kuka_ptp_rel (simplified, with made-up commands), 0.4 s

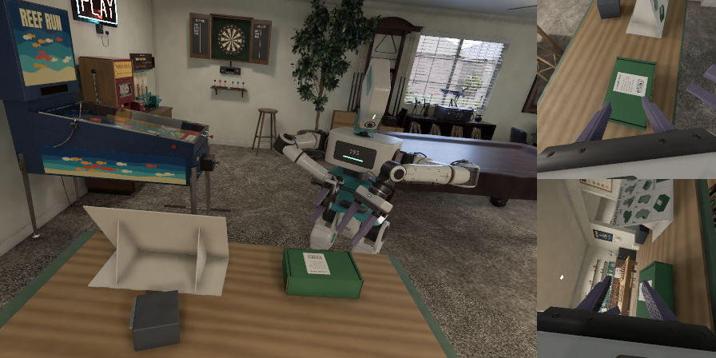R joints 96 8 -115 114 5 -93 22, 557 44 1015, 98 16 -12, -11 -9 -99, 70. L joints 110 46 -103 88 -83 63 12, 619 206 1015, 44 -25 -86, -50 -87 0, 70. Torso joints 324. Base. Camera 1483 486 1548, -75 -54 -38, -62 78 9

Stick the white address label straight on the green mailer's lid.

R: PTP_REL {A1 0.63, A2 0.89, A3 0.34, A4 0.70, A5 0.35, A6 0.36, A7 -0.31}
L: PTP_REL {A1 3.81, A2 5.59, A3 1.51, A4 0.87, A5 3.06, A6 5.26, A7 -4.70}
